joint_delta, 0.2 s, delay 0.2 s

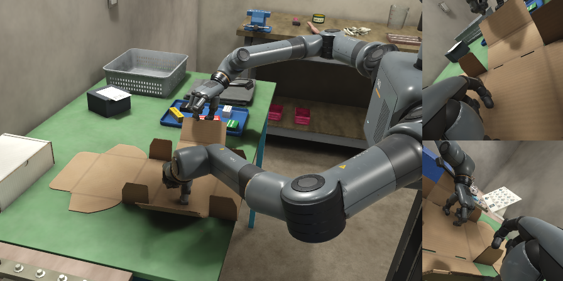R joints 47 78 -50 105 126 -34 -49, 601 -189 966, 20 35 -92, 45 80 40, 27, tips 19 18 107, 27 78 109, 6 44 75, -13 40 67. L joints 60 58 -75 102 79 -31 -3, 602 66 866, 7 -11 -99, -51 85 -13, 29, tips 17 -15 108, 27 -78 109, 6 -43 75, -13 -40 67. Torso joints 644. Base. Camera 382 963 1548, 13 -86 -49, -98 -18 5

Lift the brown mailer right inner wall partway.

R620474415569347554725502t499498500i500500499m500500500r500500500 L489495497490505515486502t500502502i500500500m500500500r500500500 T498
